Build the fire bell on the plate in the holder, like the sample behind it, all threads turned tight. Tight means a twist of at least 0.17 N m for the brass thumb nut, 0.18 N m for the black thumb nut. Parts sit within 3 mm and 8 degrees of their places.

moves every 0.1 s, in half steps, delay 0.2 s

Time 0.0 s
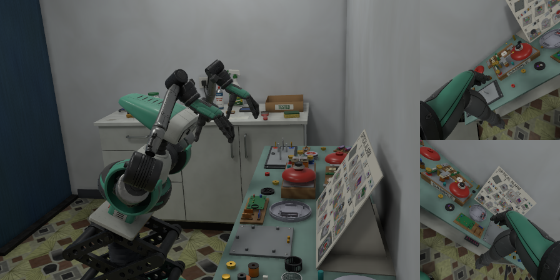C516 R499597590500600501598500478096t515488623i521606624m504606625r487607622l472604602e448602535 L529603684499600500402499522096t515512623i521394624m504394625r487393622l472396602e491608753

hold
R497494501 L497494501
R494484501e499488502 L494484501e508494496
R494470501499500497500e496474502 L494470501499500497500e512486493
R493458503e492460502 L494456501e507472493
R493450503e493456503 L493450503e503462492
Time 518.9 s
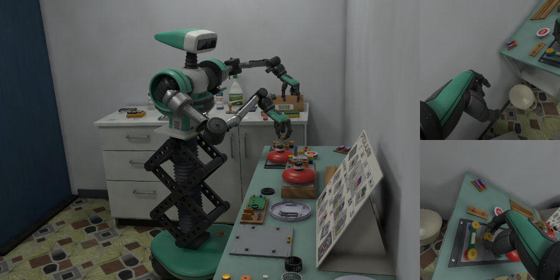C516 R580645744500600500581500441017t516532624i524562625m506565625r491541558l479540552e500621702 L605616817500600500417500555041t515491625i515415626m506457574r490460566l479461559e533576899

R498498499500502500500t499500500i499500500m500499500r500500501l500499501
R499500497500474500500t500499500i499501500m500501500l500499501
R498500499500426500500t500499500i499501500m500502500e467488445
R498500499502388501500t500498500i500502500m500503500
R497500498502376501500t499500500i500501500m500501500r500499502l501500502
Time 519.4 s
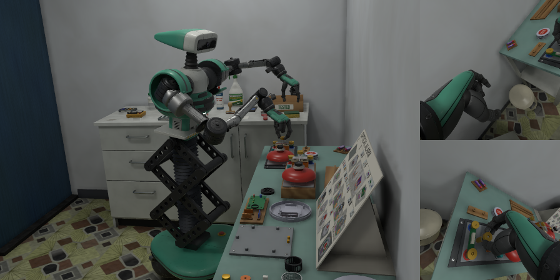C516 R580645744499600499587500451020t516530625i523564625m507566625r490541558l478540552e497621698 L605616818500600500417500555041t515491625i515415626m506457574r490460566l479461559e533576899

R498500499503376499500t499502500m500495500r500499508l501499507
R501498498501378498500t499502500m500495500
R503496499502404497500m500498500
R500496500504446498500t500506498i500497499m500500499r500501501
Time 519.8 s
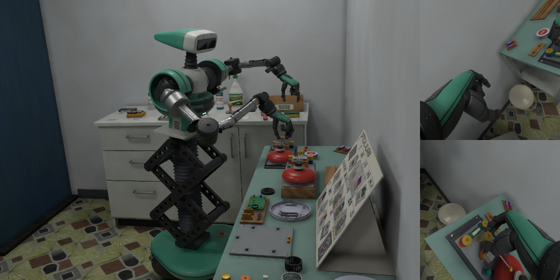C516 R579645744498600499594502533020t516530625i523565625m507566625r491540563l479539557e491616687 L604616817500600500417500555041t515491625i515415626m506457574r490460566l479461559e533576899

R499498502503504499500t500512497i500495499m500498499r500500498l500501498
R499498502500564500500t500513496m500496498r500500497l500500497
R499498502500604500500t500510497
R501498503500622500500t502511497i499495498r500500497l501500497
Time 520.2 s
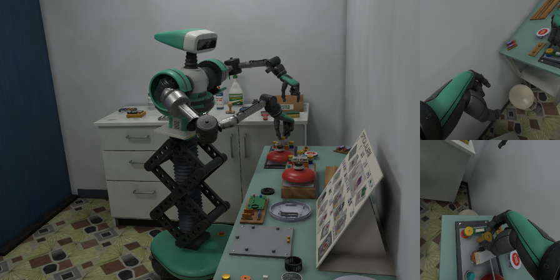C516 R580645743499600499584501554018t515531625i524564625m507565625r491540565l479539558e491616687 L605616817500600500417500555041t515491625i515415626m506457574r490460566l479461559e533576899

R502498501500626500500t503511497i499494498m499495498r500500497
R503498502498626499500t503512496l501501498
R502498501498606499500t501507498i499497499m500497499r500500499e550508569
R502498501498562499500t499501500i500500501m501501500r500500501l500500501
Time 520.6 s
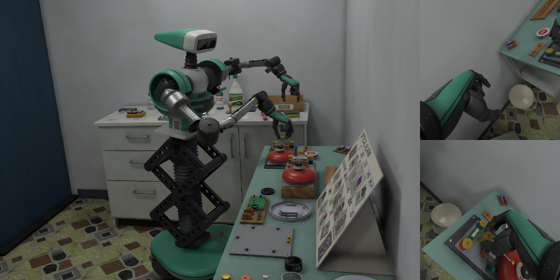C516 R580645744498600500597502475018t515532624i524564625m506564625r491540561l479539555e497620696 L604616818500600500417500555041t515491625i515415626m506457574r490460566l479461559e533576899

R500498500498502499500t500499500i500501500m501502500r500500502
R499498497500438500500t500499500i500502500m500502500
R499498497500396500500t501499499i500503499m500503500
R498498499500378500500t500498500i500503500m500503500e453478430
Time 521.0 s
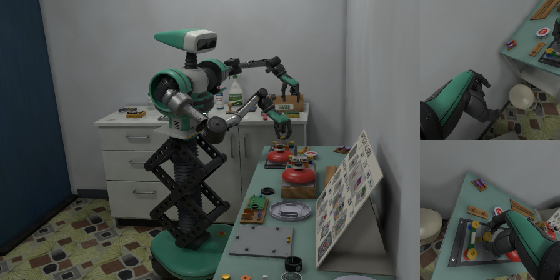C516 R580645744499600500583501444020t514530625i524564626m507565625r491540562l479539555e500620701 L605616818500600500417500555041t515491625i515415626m506457574r490460566l479461559e533576899

R498500499501376498500t501501500i500496501m500496501r499500504l500500504
R499498497503378499500t501500500i500497500m500496500
R501498498503396499500i500495500m499495500
R502498501504438498500t500502500m500499500l500500501
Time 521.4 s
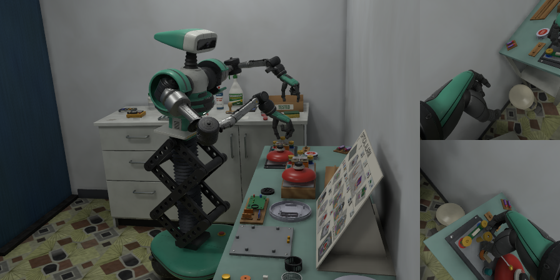C516 R580645744498600499598502519024t514528624i524567625m507568625r491540563l479539557e492617688 L604616817500600500417500555041t515491625i515415626m506457574r490460566l479461559e533576899

R499498502501492498500t500506499i499496499m500498499r500500499l500500499
R497498501500554500500t501511497i499495498m500496498r500500497l500500497
R497500501500598500500t501509498i499496499
R499500502500618500500r500500497l501500497
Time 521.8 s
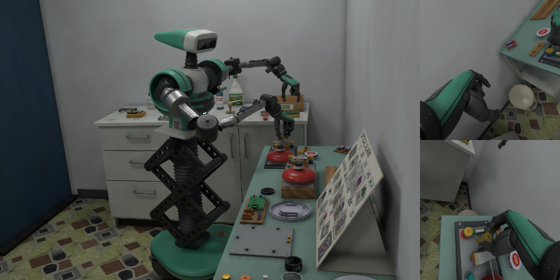C516 R580645743499600499582501557019t515530624i524563625m507565625r490540566l479539559e491615686 L605616817500600500417500555041t515491625i515415626m506457574r490460566l479461559e533576899

R501498503500624500500t502508498i499495499m500494498r500500497
R502498501500626500500t502509497i499494498l501501498
R500498500498612499500t501506499i499496499m500496499l500500499
R499498502498572499500t500502500i500499500m500499500r500500501l500500501
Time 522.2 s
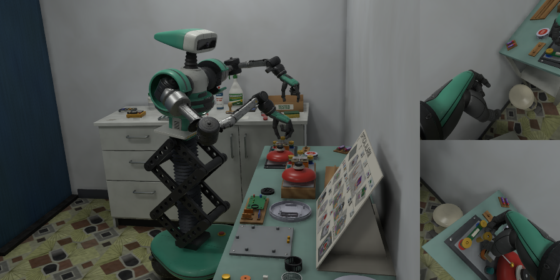C516 R580645744499600500598501479017t515531624i524562625m507564625r490540562l479539556e496619695 L604616817500600500417500555041t515491625i515415626m506457574r490460566l479461559e533576899

R499498502497516501500t500499500i500502500m500501500e512496511
R498500499499450502500i500502500m500502500
R498500499499400502500t501498500i500503500m500502500
R497498498500378500500t500498500i500503500m500503500
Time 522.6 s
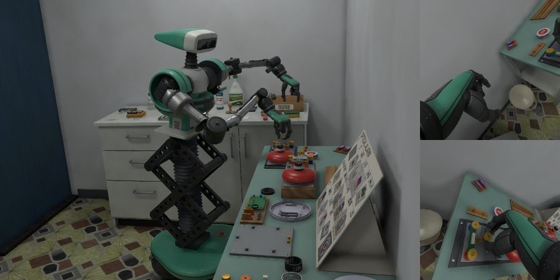C516 R580645744499600500584500446020t514530624i524563625m507566625r490540562l479540556e499620698 L605617818500600500417500555041t515491625i515415626m506457574r490460566l479461559e533576899

R499498497501376498500t501500500i500495500m500495500r500500504l500499504e460474437
R501498498501378498500t500501500i499495500
R501498498503390499500t500501500i499494500m500497500
R500496500504428498500t500504499i499499499m499499499r500501500l500501500
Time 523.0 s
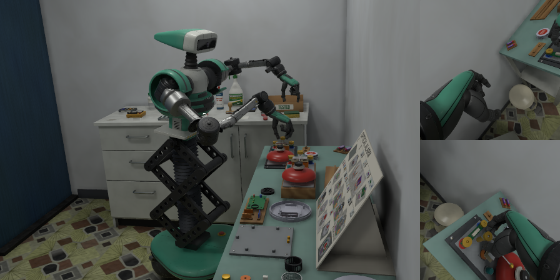C516 R580645744499600499597502525021t515528624i524564626m507566626r490540565l479539558e492615686 L604616817500600500417500555041t515491625i515415626m506457574r490460566l479461559e533576899

R500496500504478498500t501509498i499497498m499498498r500500498l501501498
R498498499500542500500t501514496i499495497m500495497r500500497l501500497
R500500500499590502500m500496498r500500497l501500497
R500500500500616500500i499494498m500495498r500500497
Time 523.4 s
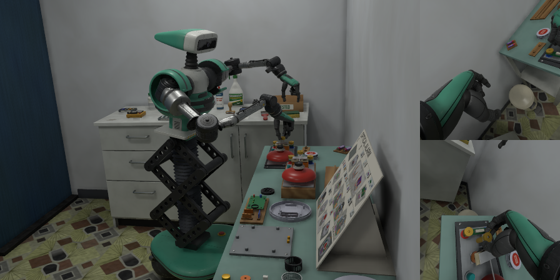C516 R580645743499600500581501559018t516530624i523563625m506564625r490540565l479539558e491614685 L605616817500600500417500555041t515491625i515415626m506457574r490460566l479461559e533576899

R502498501501624498500r500500497l501500498
R502498501500626500500t501510497i499494499m500494498r500500497l500500498
R502498501498618499500r500500497l500500498
R500498500498576499500
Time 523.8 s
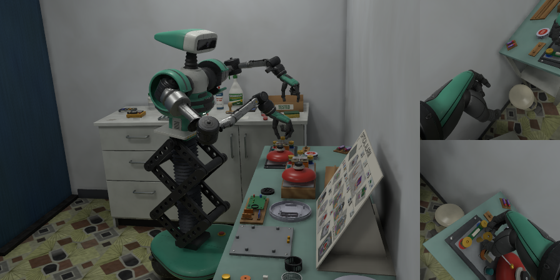C516 R580645744499600500600501494017t515531624i524563625m506564625r490540562l479539556e494617690 L604616818500600500417500555041t515491625i515415626m506457574r490460566l479461559e533576899

R498498499497532501500t501511497r500501497l500501498
R498498499499506502500
hold
Rt501508498i499496499m499496499l500500499
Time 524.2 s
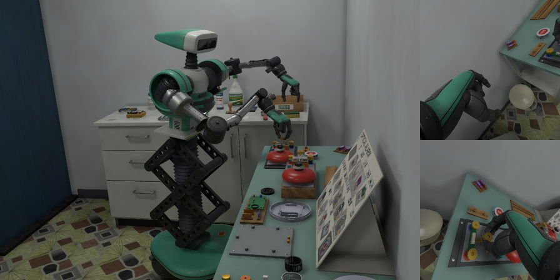C516 R580645744500600500581500441017t515531624i524562625m507564625r490540558l479540553e501620701 L605616818500600500417500555041t515491625i515415626m506457574r490460566l479461559e533576899

R498498499500502500500t500503500i500499500m500499500l501500500
R498498499500496500500t500499500i500501500m500501500r500500501l500500501
R498500499500454500500t500499500i500501500
R498500499500408500500t500498500i500502500m500502500e458484433
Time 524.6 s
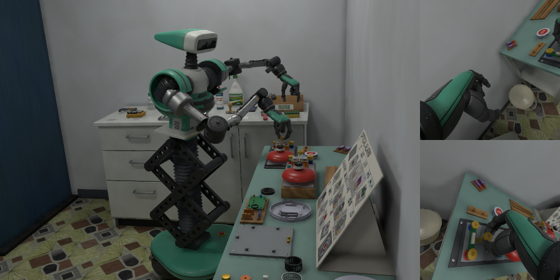C516 R580645744500600500581500441019t514530624i524563626m507565625r490541558l479540552e501620701 L605616818500600500417500555041t515491625i515415626m506457574r490460566l479461559e533576899

R498500496502382501500t500498500i500502500m500502500
R498498499502376501500t500502500i500498500m500499500r500500508l501499506
R500500500503376499500t501507499i499495499m500496499r500500506l501499505
R501498498501384498500t501512497i499492498m500494498r500501502l500500502
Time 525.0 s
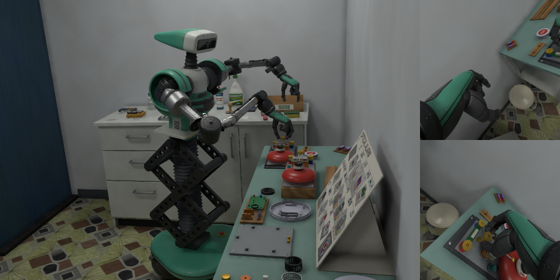C516 R580645743498600499600502499023t515528624i524565626m507567625r490541559l478540553e494617691 L604616817500600500417500555041t515491625i515415626m506457574r490460566l479461559e533576899

R501496498502420497500t501512497i499493498m500494498r500500497l500500498
R500496500504466498500t500512497i499493498
R500498500503530499500r499500497l501501498e495514504
R500498500500582500500r499500497l501501498
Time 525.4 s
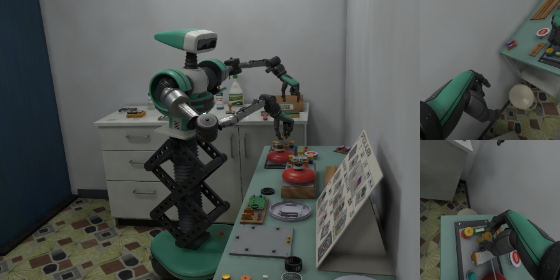C516 R580645743499600499579501562018t516531624i524563625m507564625r491540562l479539556e492613685 L605616817500600500417500555041t515491625i515415626m506457574r490460566l479461559e533576899

R502498501500614500500l501501498
R502498501500622500500r500501497l500500498
R503498499500624500500
R501498498498622499500t501510497i499495498l500500498
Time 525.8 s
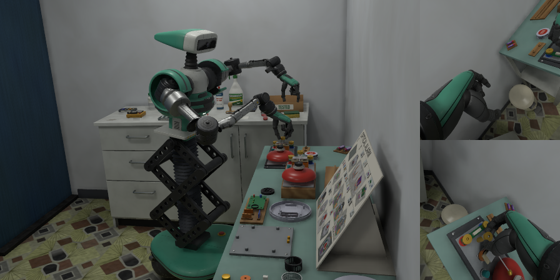C516 R580645744499600500600501509017t514531624i524562625m507565625r490540559l479541554e492616687 L604616818500600500417500555041t515491625i515415626m506457574r490460566l479461559e533576899

R500496500498588499500t501504499i500498499m500498499r500499500l501500500
R500498500498540499500t500499500i500501500m500501500r500499501l500500501
R499498497500474500500i500501500m500501500
R499498497499416502500t500498500i500502500m500502500l500500501
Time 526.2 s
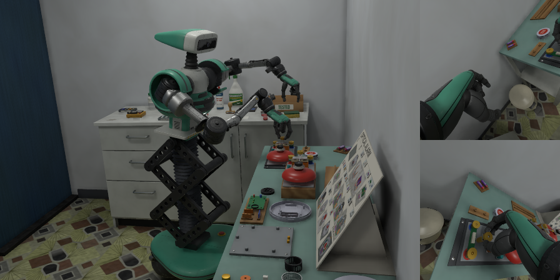C516 R580645744500600500581500442018t514531624i524563625m507565625r490541558l479540552e500620700 L605617818500600500417500555041t515491625i515415626m506457574r490460566l479461559e533576899

R498500496500384500500t500498500i500503500m500503500e449480425
R498500499500376500500t500501500i499500500m499499500r500500507l501499506
R498498499501376498500i499500500m499495500r500500508
R500498500503378499500t501501500i500501500m500495500r500500506
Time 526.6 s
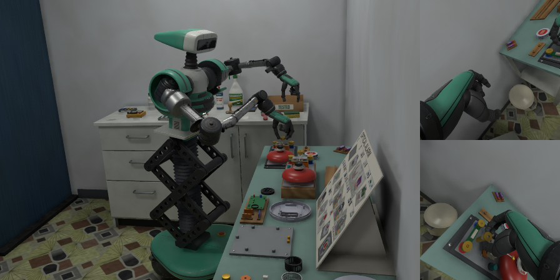C516 R580645743499600499600501494023t514528624i524565625m507568625r490540559l478540554e495619693 L604616817500600500417500555041t515491625i515415626m506457574r490460566l479461559e533576899

R500496500504410498500i500501500m500495500
R502496501504456498500t501505499i500498499m500499499
R499498502503518499500t501509497i500495499m500498498r500500498l500500498
R498498503500574500500t500511497i500495499m500498498r500500497
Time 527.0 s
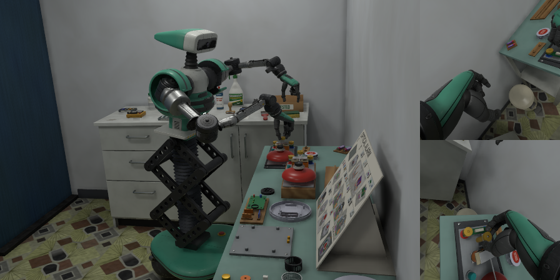C516 R580645743499600499579501561020t515529624i524566625m506563626r490540566l479539559e492614686 L605617817500600500417500555041t515491625i515415626m506457574r490460566l479461559e533576899

R498498503500608500500t500507498i500497499m500498499l501500497
R499498504501622498500t502507498i499496499m500497499r500500497
R501498503501626498500t503508498m500496499r500500497l501501498
R501498503498626499500t504509498i499495499l500500498
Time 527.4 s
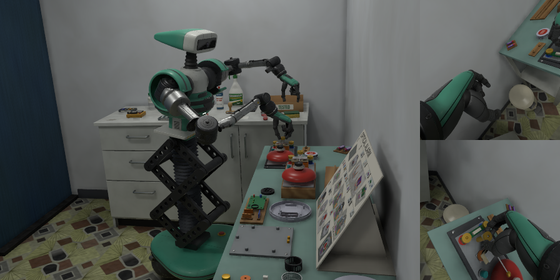C516 R580645743498600500600502503018t513532624i524564625m506564625r490540563l479539556e493617689 L604616817500600500417500555041t515491625i515415626m506457574r490460566l479461559e533576899

R501498503498596499500t502504499i500498499m500498499r500500499l500500499
R501498503498552499500t499500500i500501500m500501500r500500502l500499501
R502498501497488501500t500499500m500502500r500500502e498492489
R500498500499428502500t500498500i500502500m500502500
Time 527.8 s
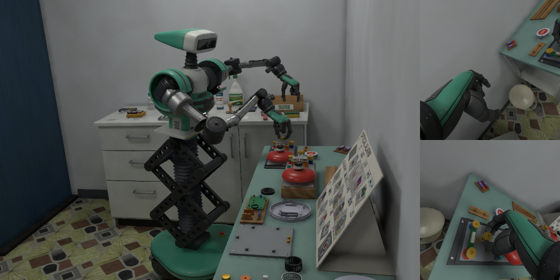C516 R580645744500600500582501443018t514531624i524564625m506564625r490540561l479540555e499620700 L605616818500600500417500555041t515491625i515415626m506457574r490460566l479461559e533576899

R498498499500390500500t501498500i500503500m500502500
R498498499501376498500t502499500i500501500r500500502l500500502
R499498497501376498500i500497501r500500504l500500504
R499498497503378499500i500497501l500500503
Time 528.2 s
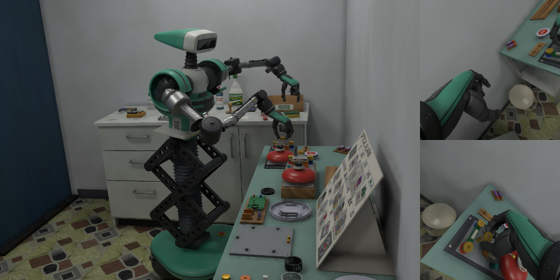C516 R580645744499600499600501490023t513529624i524567625m506566625r490540563l479539556e495618693 L604616817500600500417500555041t515491625i515415626m506457574r490460566l479461559e533576899

R501498498503404499500t500499500i500496500
R503496499504448498500i500499499
R500500500501506498500t500505499i499497499m500498500r500501499l500500499
R497500501500564500500t501510498i499496499m500496499r500500497l500500497
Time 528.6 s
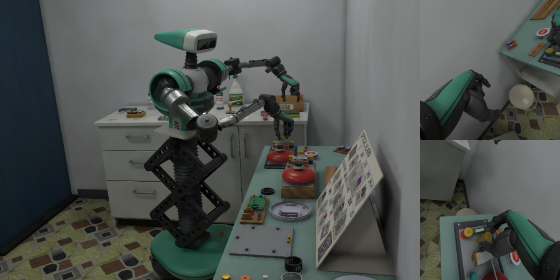C516 R580645744499600499579501562022t515528624i524563625m506567625r490540566l479539559e492613686 L605616817500600500417500555041t515491625i515415626m506457574r490460566l479461559e533576899

R497500501500604500500t501511498i499495499m500496499l501500497
R501500503500620500500t501509498i499494499m500496499r500500497e522516529
R502500501500624500500i499493498m500495498r500500497l501501497
R503500499500626500500t502509498i499492498m500494498
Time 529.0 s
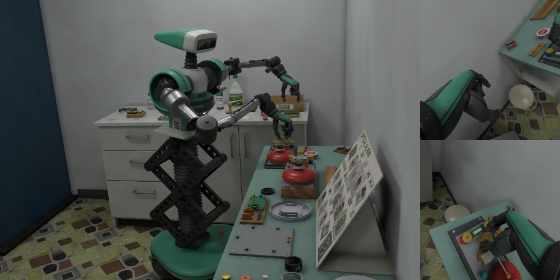C516 R580645744499600500598501517017t515532624i524563625m506566625r491540564l479539557e491615687 L604616817500600500417500555041t515491625i515415626m506457574r490460566l479461559e533576899

R500498500498604499500t502510497r500500497
R500498500497558501500i499494498r500500497l500500498
hold
Rt502509498m499496499r499501497l500501498
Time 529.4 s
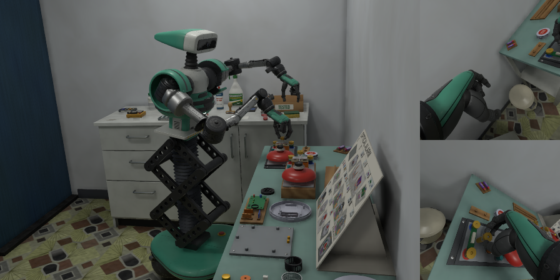C516 R580645744500600500583500444017t514531624i524561625m507565625r491540560l479540554e499619698 L605616818500600500417500555041t515491625i515415626m506457574r490460566l479461559e533576899

Rt503507498i499496499m499497499
Rl500501499
Rt502506498i499496499r500501499
R498500499500502500500t500503500i500498500m500499500r501500500
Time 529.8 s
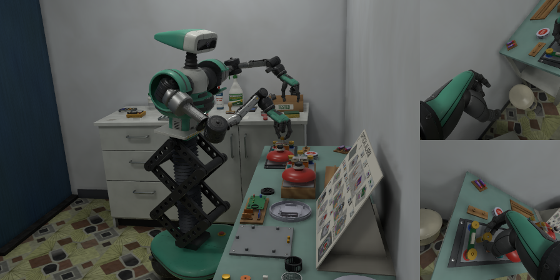C516 R580645744499600500581500442017t515531624i524562625m506564625r490541557l479541552e501619701 L605616817500600500417500555041t515491625i515415626m506457574r490460566l479461559e533576899

R498500499500500500500t499500500i500500499m500501500r500500501
R498500499500460500500t499499500i500501500
R498500499500412500500t500498500i500502500m500502500e458486436
R497500498500382500500t500497500i500502500m500503500
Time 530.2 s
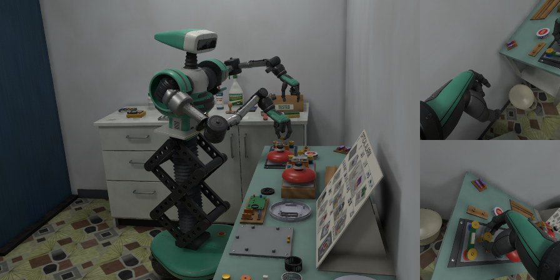C516 R580645744499600500586501449019t515530624i524563625m506566625r490541558l479541552e500619699 L605616818500600500417500555041t515491625i515415626m506457574r490460566l479461559e533576899

R497500498502376501500t501500500i500498500m501499500r500499508l500498508
R500500500503376499500i499500500m501496500
R503496499504382498500t501500500m500496500
R503496499502416497500t500503499i499498499m500500499
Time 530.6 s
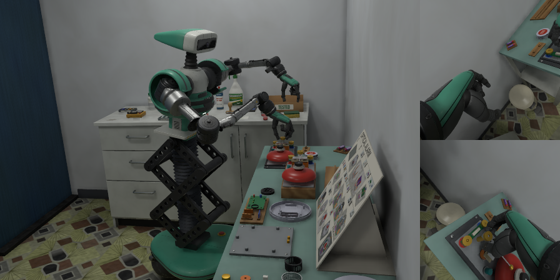C516 R580646743498600499596502529022t515528624i524564626m507566625r490540564l479539558e492615686 L604616817500600500417500555041t515491625i515415626m506457574r490460566l479461559e533576899

R500496500t500508498i500495499m500499499r500501498l501500499
R499498502501524498500t501513497i499493498m500497498r500500497l501500497e493522510
R499498502502578501500
R499498502502612501500i499493498r500500497l501500497
